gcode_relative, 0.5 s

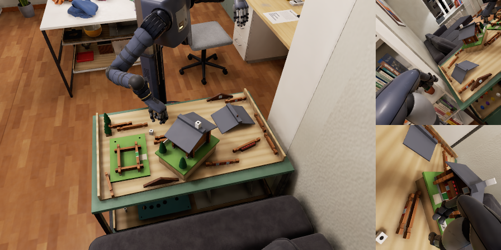R 239 -542 173, -1 -27 -96, 95 29 -9, 23, tips 16 28 124, 24 66 125, 6 66 125, -10 40 66, -21 39 60. L 388 190 379, 13 -22 -97, -48 84 -26, 96, tips 15 12 123, 21 -106 124, 4 -106 125, -13 -107 122, -28 -104 102. Base. Camera 761 -1305 1144, -28 61 -74, 91 42 -1

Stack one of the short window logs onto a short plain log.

T1 G91 G1 X78.1 Y110.2 Z34.2 A6.8 B8.7 C-12.3 S22.9
